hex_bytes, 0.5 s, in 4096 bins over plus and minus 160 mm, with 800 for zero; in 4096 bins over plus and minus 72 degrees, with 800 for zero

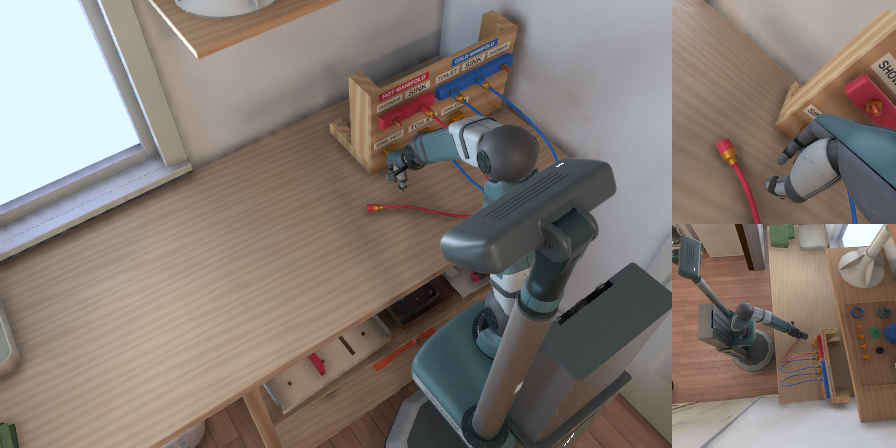R 100 1185 1043, 3 100 -7, -37 7 93, 11, tips 15 29 125, 15 65 126, 6 44 74. Base. Camera 1273, -4 79 61, 100 5 0

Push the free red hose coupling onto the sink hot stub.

9327F39D87C29DCA38E34800800800800800800800800800800800800
